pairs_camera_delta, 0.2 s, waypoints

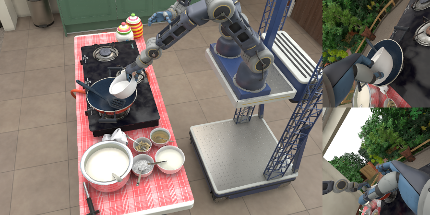R -8 -438 1512, -5 66 -75, -100 -6 1, 81, tips 13 -10 103, 18 89 104, 3 90 105, -11 90 102. L -130 -135 1430, 3 69 72, 100 2 -6, 0, tips 13 -32 104, 17 -42 105, 4 -42 104, -10 -42 102. Camera 1247, 1 -69 -73

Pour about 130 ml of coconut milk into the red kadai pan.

R: position x=+0 y=+0 z=+0 rotation rx=+0.0 ry=+0.0 rz=+0.0 | L: position x=-6 y=-4 z=-4 rotation rx=+0.0 ry=+2.9 rz=-2.7 grip=+1 thumb thumb_x=+4 thumb_y=-32 thumb_z=-19 index index_x=-2 index_y=+22 index_z=-13 middle middle_x=+0 middle_y=+4 middle_z=-2 ring ring_x=+1 ring_y=+7 ring_z=-3
